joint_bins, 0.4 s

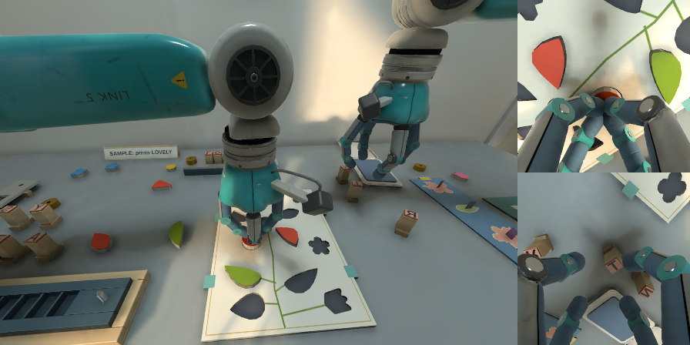R joints 60 62 -62 117 -101 88 -99, 402 -252 99, 1 0 -100, 97 -25 1, 46, tips 0 -30 123, 30 0 123, 0 29 123, -30 0 123. L joints 68 10 -73 90 -115 91 -95, 354 -41 28, 0 0 -100, -100 9 0, 4, tips 0 9 122, 7 0 122, 0 -9 121, -8 0 121. Torso joints 447. Base. Head -10 33. Camera 164 -16 259, 82 -15 -55, -18 -98 0

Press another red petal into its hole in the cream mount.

128 128 128 127 128 128 127 93 128 128 128 128 128 128 128 128 128 128 128 128 122 125 127 122 122 126 123 0 128 124 126 122 128 125 128 134 125 134 128 125 128 128 128 128 128 128
